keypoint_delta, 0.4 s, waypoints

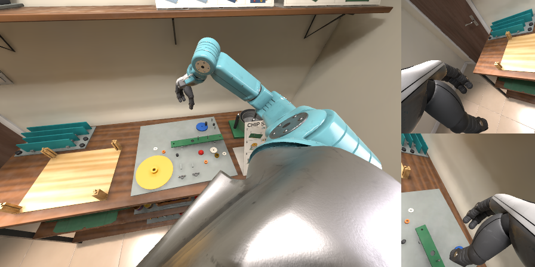R -60 323 470, 0 100 0, -60 0 80, 52, tips 15 13 125, 24 81 126, 6 80 125. L -558 239 -122, 0 100 0, 89 0 -45, 60, tips 15 -9 125, 23 -84 126, 7 -85 126. Base. Head -49 48. Camera 703, 0 74 67, 100 0 0

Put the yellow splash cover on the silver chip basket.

R442576480499501512497499493t500501500i500498499m500499500 L500500500503501498496500503t500500500i500500500m500500500 B500500500 E501500
